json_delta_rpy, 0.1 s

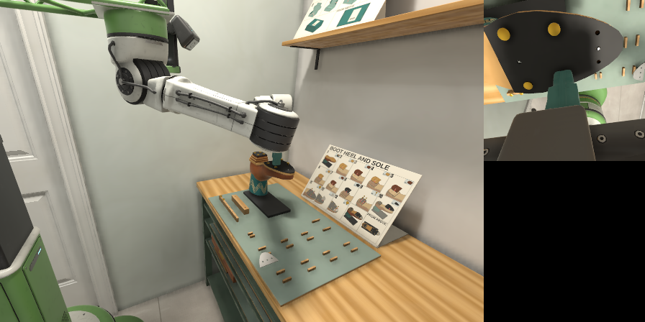R 784 -2 1058, 0 0 -100, 0 -100 0, 0. Base. Camera 287 -680 1365, 42 84 -35, 90 -44 2

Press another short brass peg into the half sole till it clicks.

{"arm": {"position": {"x": 11.3, "y": 0.1, "z": 3.4}}}
